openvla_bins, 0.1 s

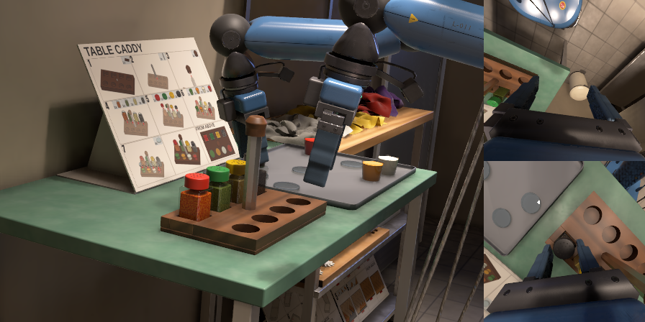R 21 -14 1486, 18 92 35, 44 24 -86, 47. L 107 8 1091, -25 94 25, -20 20 -96, 94. Base. Camera 422, 8 -97 -23

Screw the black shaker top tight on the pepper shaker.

129 128 128 131 88 120 127 128 128 128 128 128 128 255 128 128 128
